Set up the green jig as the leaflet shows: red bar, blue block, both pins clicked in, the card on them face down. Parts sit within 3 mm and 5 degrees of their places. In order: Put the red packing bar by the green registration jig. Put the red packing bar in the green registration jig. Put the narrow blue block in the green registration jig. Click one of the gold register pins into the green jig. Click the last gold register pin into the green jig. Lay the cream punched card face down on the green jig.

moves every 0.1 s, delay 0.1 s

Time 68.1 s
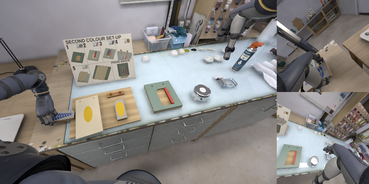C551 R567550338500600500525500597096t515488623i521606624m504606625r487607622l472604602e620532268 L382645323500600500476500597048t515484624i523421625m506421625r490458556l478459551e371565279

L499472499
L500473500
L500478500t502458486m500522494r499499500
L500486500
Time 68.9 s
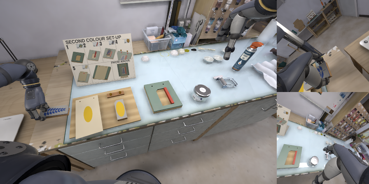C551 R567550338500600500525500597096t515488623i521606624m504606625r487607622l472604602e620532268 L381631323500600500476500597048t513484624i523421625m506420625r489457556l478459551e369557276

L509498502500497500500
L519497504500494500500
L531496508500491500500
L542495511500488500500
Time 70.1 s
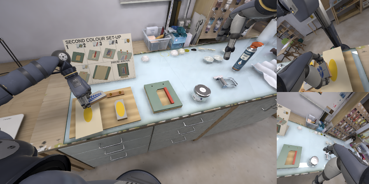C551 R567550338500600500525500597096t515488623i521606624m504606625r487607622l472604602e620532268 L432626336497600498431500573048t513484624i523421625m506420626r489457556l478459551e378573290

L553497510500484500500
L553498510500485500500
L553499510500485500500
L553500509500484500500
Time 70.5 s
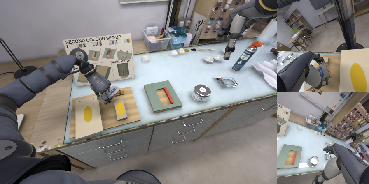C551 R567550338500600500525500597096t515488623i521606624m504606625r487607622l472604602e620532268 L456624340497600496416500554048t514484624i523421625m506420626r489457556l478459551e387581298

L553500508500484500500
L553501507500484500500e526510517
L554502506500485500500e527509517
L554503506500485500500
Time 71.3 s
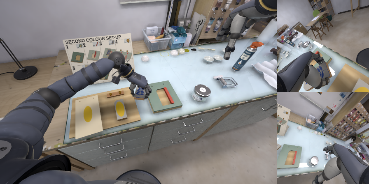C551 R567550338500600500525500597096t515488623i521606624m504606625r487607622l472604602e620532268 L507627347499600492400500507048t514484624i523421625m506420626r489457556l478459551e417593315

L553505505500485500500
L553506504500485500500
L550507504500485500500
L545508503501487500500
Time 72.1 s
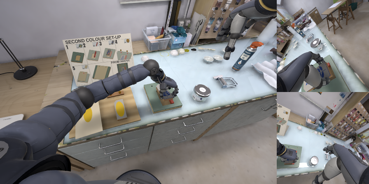C551 R567550338500600500525500597096t515488623i521606624m504606625r487607622l472604602e620532268 L540632350501600491403499474048t516484624i523421625m506421625r489457556l478459551e443596319

hold
hold
Lt503458485m500522493
hold
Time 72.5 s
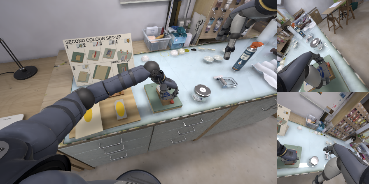C551 R567550338500600500525500597096t515488623i521606624m504606625r487607622l472604602e620532268 L540634350502600491403499474048t516484624i523421625m506421625r489457556l478459551e443597318

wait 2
L500503500
L500507500500501500500
L500509500499502500500
L500509501499503499500
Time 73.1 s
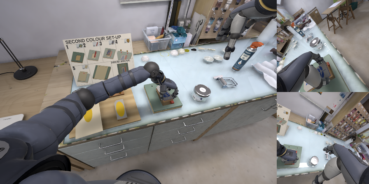C551 R567550338500600500525500597096t515488623i521606624m504606625r487607622l472604602e620532268 L540636350501600491403499475048t516484624i523421625m506421625r489457556l478459551e444598318

L501507501t502458485i498522496
L502505501
L502505500
L501506499
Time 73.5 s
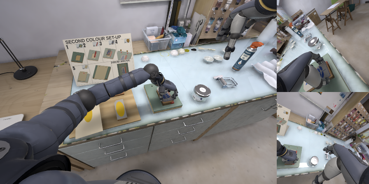C551 R567550338500600500525500597096t515488623i521606624m504606625r487607622l472604602e620532268 L541639350502599490403500477048t515484624i523421625m506421625r489457556l478459551e445599317

L500506500
L500505501
L500503502501500500500
L500502501502501501500
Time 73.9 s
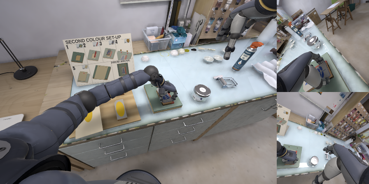C551 R567550338500600500525500597096t515488623i521606624m504606625r487607622l472604602e620532268 L541641350502599490403500477048t515484624i523421625m506421625r489457556l478459551e445600317

L500502500503501501500
L500501500
L500501500501500500500
hold
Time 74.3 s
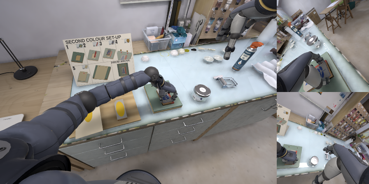C551 R567550338500600500525500597096t515488623i521606624m504606625r487607622l472604602e620532268 L541642351501600493403499477048t516484624i523421625m506421625r489457556l478459551e445600317

Lt501458486
hold
Lt500467491i499517497m500517495
Lt500488499i500506500m500506499
Lt500501500i500499500m500499500
Lt500502500i500498500m500498500
Lt500502499i500496500m500496500
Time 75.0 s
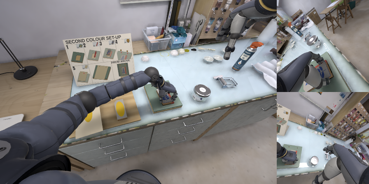C551 R567550338500600500525500597096t515488623i521606624m504606625r487607622l472604602e620532268 L541642351501600493403500477051t516486625i523420626m506420626r489457556l478459551e445600317

Lt500503499i500496500m500496500
Lt500508500i500493500m500491500r500500503l500500503
Lt500505500i500497500m500493500r500501504l500501503
Li500500499m500494500r501502507l501502506
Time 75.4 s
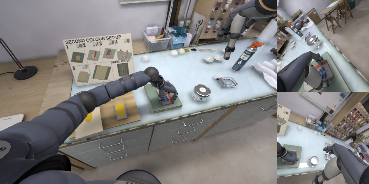C551 R567550338500600500525500597096t515488623i521606624m504606625r487607622l472604602e620532268 L541642351501600493403500478064t516492624i523413626m506413626r489458558l478459552e445600317

Lt500499500i500502500m500498500r500501504l501501503
Lm500502500r500499503
L500497499m500505499r500500502l500500502
L500494499t500502500i500497500m500501500r500500502
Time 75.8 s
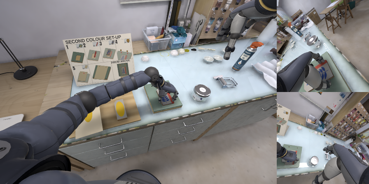C551 R567550338500600500525500597096t515488623i521606624m504606625r487607622l472604602e620532268 L541642351501600493403500478065t516493624i523415626m506411625r490458563l478460556e445600317

L499488500
L499483500r500500501l500500501
L500480500r500501501l501500501
L500481500e499490506
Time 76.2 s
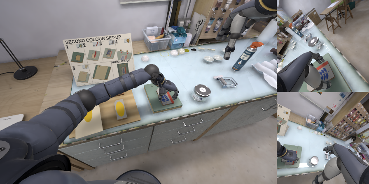C551 R567550338500600500525500597096t515488623i521606624m504606625r487607622l472604602e620532268 L541638351501600494403500478067t515494624i523412625m506411625r490459565l478460558e444598318

L500486500r500501501
L500493500
L500497500
hold
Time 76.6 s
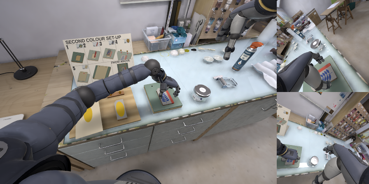C551 R567550338500600500525500597096t515488623i521606624m504606625r487607622l472604602e620532268 L541632351501600494403500477068t515495624i523412625m506411625r490460566l479460559e444596319

hold
L493498504500498500500t500494500i500504500m500504500
L485496508500496500500t500487500i500512500m500512500
L474493514501494500500t499487500i500512500m500512500
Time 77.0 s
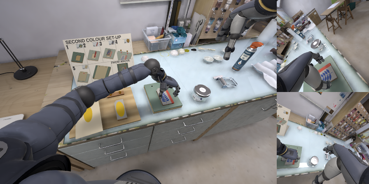C551 R567550338500600500525500597096t515488623i521606624m504606625r487607622l472604602e620532268 L538631352501600494403500475062t516491624i523414625m506414626r490460566l479460559e441595319

L465491518501492501500t500489500i500512500m500512500
L459490521501490501500t500491500i500510500m500511500
L457491522500489500500t500493500i500505500m500506500
L456492520500489500500t500498500i500504500m500504500
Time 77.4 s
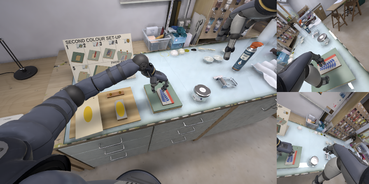C551 R567550338500600500525500597096t515488623i521606624m504606625r487607622l472604602e620532268 L525628359501600495406499465035t515479624i524428626m506428626r490460566l479460559e432594319

L455493518501489500500t500502500i500501500
L454494517501488501500t500496499i500504499m500504499r500500499
L453496515501488501500t500498500i500501500m500501500r500499500
L452499511501488501500t500496499i500503499m500502499e465492487
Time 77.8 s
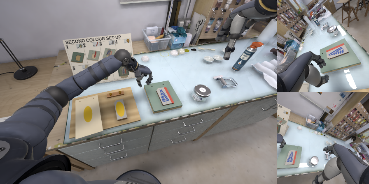C551 R567550338500600500525500597096t515488623i521606624m504606625r487607622l472604602e620533268 L505624367502600497414500449029t515476624i524432625m506432625r490460566l479460559e417592316

L452502508501487501500t500500501i500499500m500499500r500500501
L452506503501486501500
L452509499500486501500
L452511496500486501500
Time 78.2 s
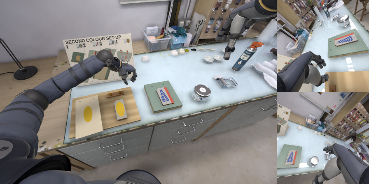C551 R567550338500600500525500597096t515488623i521606624m504606625r487607622l472604602e620532268 L484625371501600499426500432026t515474624i524433625m506433625r490460566l479460559e402589308

L453513493501487501500
L457515490501488501500
L462516490500488501500
L473514493500491501500
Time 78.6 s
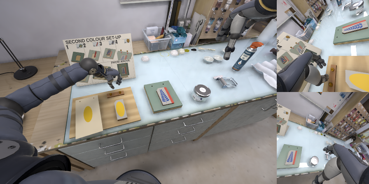C551 R567550338500600500525500597096t515488623i521606624m504606625r487607622l472604602e620532268 L463631368501600500442500419026t515474625i524432625m506433625r490460566l479460559e388586296

L484512496500495501500
L493508498
L498504499
L500502500500500500500
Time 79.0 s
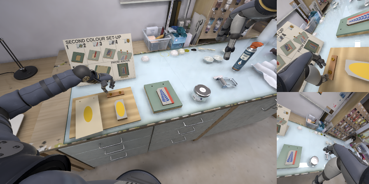C551 R567550338500600500525500597096t515488623i521606624m504606625r487607622l472604602e620532268 L455636366500600500449500414026t515474625i524432625m506433625r490460566l479460559e383584291

L500501500
hold
hold
hold
L500504500t500496499i500504500m500504500
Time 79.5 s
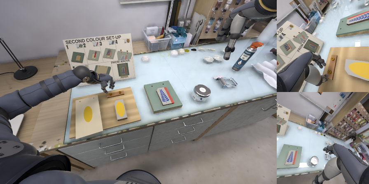C551 R567550338500600500525500597096t515488623i521606624m504606625r487607622l472604602e620532268 L455637366500600500449500414026t515474625i524432625m506433625r490460566l479460559e383584291

L500509500
L500515501t500499500i500501500m500501500
L500518501t500493499i500501500m500502499r500500499
L500517500t500499500m500501500
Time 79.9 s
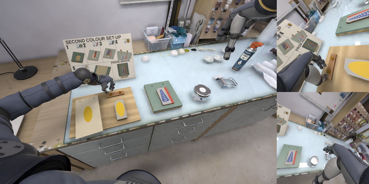C551 R567550338500600500525500597096t515488623i521606624m504606625r487607622l472604602e620532268 L454640366500600500449499414020t515471624i524436625m506436625r490460566l479460559e383585291

L500514500t500495498i500503499m500503499
L500509500t500502501i500501501m500500501
L500505500t500496500i500501500m500501500
Lt501491498i499504499m500504499r500500497l500500498
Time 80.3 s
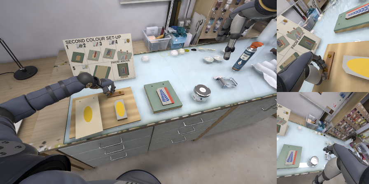C551 R567550338500600500525500597096t515488623i521606624m504606625r487607622l472604602e620532268 L454647366500600500449499414015t515467623i524437625m506438625r490460566l479460559e385588290

Lt500502500i500499500m500499500r500500501l500500501
Lr500500501
Lt499507501
Lt500503501i501498501
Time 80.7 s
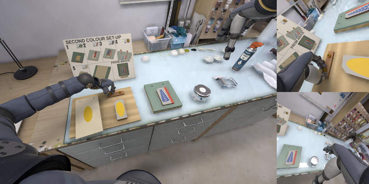C551 R567550338500600500525500597096t515488623i521606624m504606625r487607622l472604602e620532268 L454647366500600500449500414015t515467624i523438625m506437625r490460566l479461559e385588290

Lt500497500i501502500m500504500
Lt500495500i500504500
Lt500495500i500505500m500505500
Lt500495500i500505500m500505500
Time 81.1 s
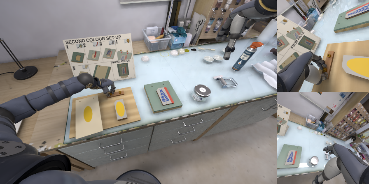C551 R567550338500600500525500597096t515488623i521606624m504606625r487607622l472604602e620532268 L454647366500600500449500414014t515468624i524439625m506439625r490460566l479460560e385588290

Lt500495500i500505500m500505500
Lt500496499i499502499m500501499
Lt501490497i499503498m499503498r500500498l500500498
Lt502485495i498505498m499505497r500500497
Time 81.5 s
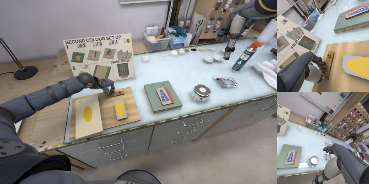C551 R567550338500600500525500597096t515488623i521606624m504606625r487607622l472604602e620532268 L454647366500600500449500414010t515467625i524442626m507442625r490460566l479460560e384588291

Lt502485495i499506498r500500497l501500497
Lt501485495i499508498m500507497r500500497
Lr500500497l501499498
L500499500i498508497r500500497l500500498
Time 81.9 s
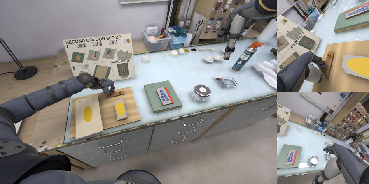C551 R567550338500600500525500597096t515488623i521606624m504606625r487607622l472604602e620532268 L454647366500600500449500414007t515465624i524442626m506442625r490460562l479460557e385588290

L500497500r500500497l500500498
L500494500
L500490500r500499497l500499498
L500483500
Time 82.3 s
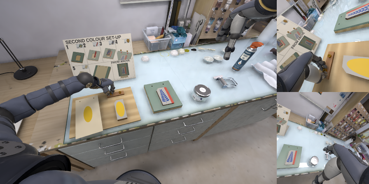C551 R567550338500600500525500597096t515488623i521606624m504606625r487607622l472604602e620532268 L454645366500600500449499414007t514465624i524442625m506442625r490460559l479460554e384587290

L500477500
L500475499r499499499l500499498
L500476500
L501483500
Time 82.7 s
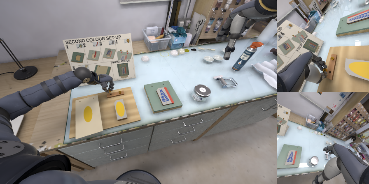C551 R567550338500600500525500597096t515488623i521606624m504606625r487607622l472604602e620532268 L454637366499600500449500414007t514465624i524442625m506442625r490459557l478459552e383584291

L500493500500500500500r500499499
L500498500
L500499500
hold
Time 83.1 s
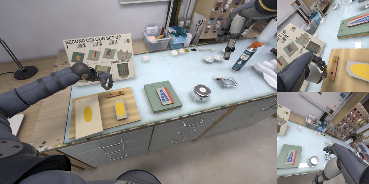C551 R567550338500600500525500597096t515488623i521606624m504606625r487607622l472604602e620532268 L454632366500600500449500414007t514465624i524442625m506442625r490458556l478458551e382583291

hold
L508499501
L517499503e510506510
L529499506
L539498508501500500500
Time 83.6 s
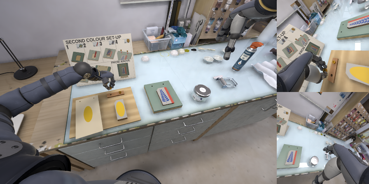C551 R567550338500600500525500597096t515488623i521606624m504606625r487607622l472604602e620532268 L458632367500600500449500414007t514465624i524442625m506442625r490458556l478458551e385584294

L545498509
L548498510
L548499510
L548499510501500499500
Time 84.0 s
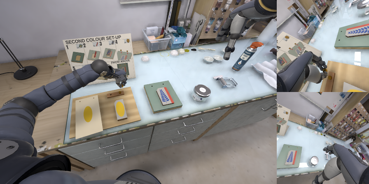C551 R567550338500600500525500597096t515488623i521606624m504606625r487607622l472604602e620532268 L477631371500600500449500414007t514465624i524442625m506442625r490458556l478458551e399592304

L548500510
L548502511
L548503512
L547504512e543500515
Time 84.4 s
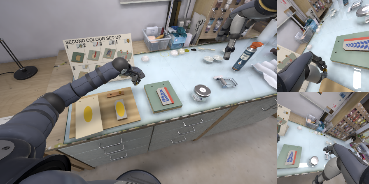C551 R567550338500600500525500597096t515488623i521606624m504606625r487607622l472604602e620532268 L499632376501600501449501414007t514465624i524442625m506442625r490458556l478458551e418597313

L547505512
L547506513501500499500
L546507513
L545507513
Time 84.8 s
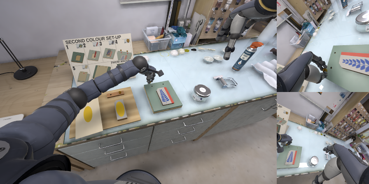C551 R567550338500600500525500597096t515488623i521606624m504606625r487607622l472604602e620532268 L520634382501600501449501414007t514465624i524442625m506442625r490458556l478458551e439597318

L541508512
L535509510502500499500
L523509507
L511509504
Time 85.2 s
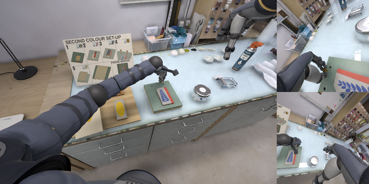C551 R567550338500600500525500597096t515488623i521606624m504606625r487607622l472604602e620532268 L538638387501600501449502414007t514465624i524442625m506442625r490458556l478458551e458594320

L503507502
L501504501
hold
L500501500
